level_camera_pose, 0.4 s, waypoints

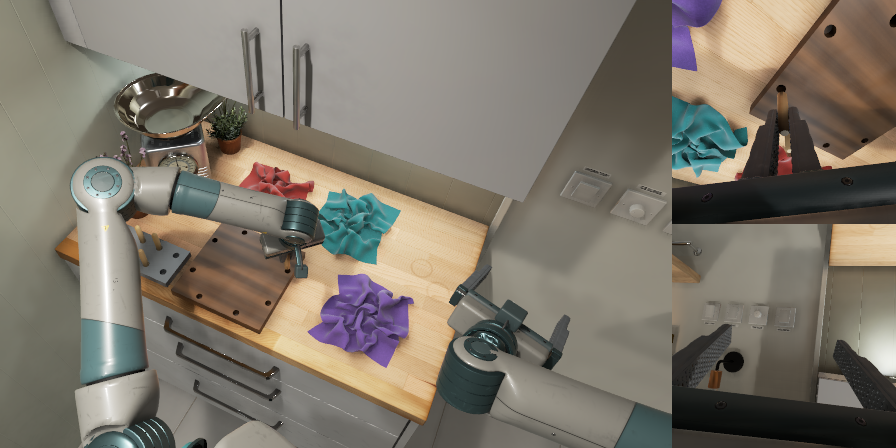R 342 691 393, 56 47 68, -77 0 64, 128. L -55 997 662, -12 94 32, -93 1 -36, 13. Base. Camera 1092, 5 79 61, 100 -6 0
R586673348556547568423500564128 L486749416488594532407501464013 B500500500

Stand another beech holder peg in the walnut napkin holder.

L486753416487594532407500464000
